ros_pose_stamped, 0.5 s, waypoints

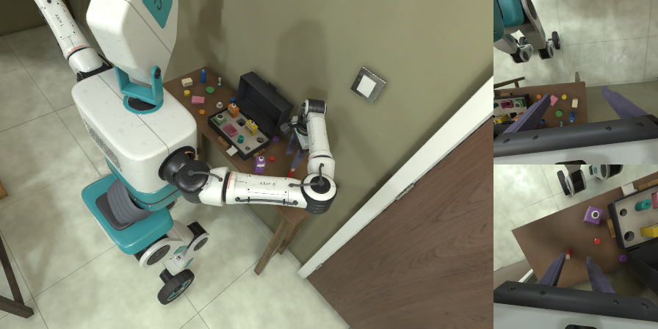R 478 -287 103, 1 0 -100, 52 85 1, 53. L 341 389 262, 0 0 -100, 0 100 0, 128. Base. Camera -204 -559 980, 48 33 -81, 71 -69 14
right_pose: {position: {x: 0.4782, y: -0.2867, z: 0.1030}, orientation: {x: 0.271, y: 0.963, z: 0.002, w: 0.003}}
right_gripper: {position: 0.0529}
left_pose: {position: {x: 0.3410, y: 0.3892, z: 0.2619}, orientation: {x: -0.001, y: 1.000, z: -0.001, w: 0.001}}
left_gripper: {position: 0.1280}
base: {forward: 0.0000, left: 0.0000, turn_left: 0.000}

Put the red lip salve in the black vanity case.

right_pose: {position: {x: 0.4767, y: -0.3098, z: 0.0871}, orientation: {x: 0.279, y: 0.960, z: 0.000, w: 0.003}}
left_pose: {position: {x: 0.3412, y: 0.3893, z: 0.2618}, orientation: {x: -0.001, y: 1.000, z: 0.000, w: 0.001}}
